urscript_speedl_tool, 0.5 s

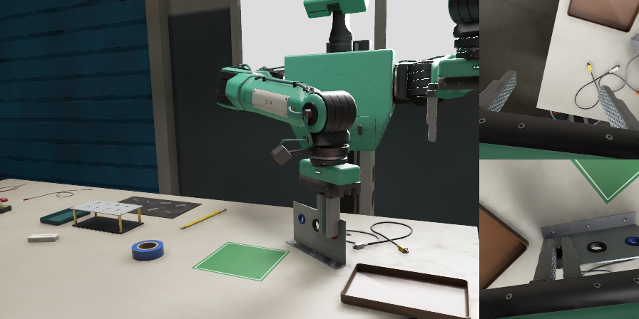R 149 258 715, 0 100 1, -47 -1 88, 9. L 377 92 675, 0 100 0, -92 0 39, 110. Camera 324, -1 17 98, 100 4 0

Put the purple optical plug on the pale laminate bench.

speedl(in_tool([0.042, 0.004, 0.001, 0.03, -0.21, 0.01]), a=5) # right
rq_move(239) # right
speedl(in_tool([0.000, 0.000, 0.000, 0.00, 0.00, 0.00]), a=5) # left
rq_move(0) # left
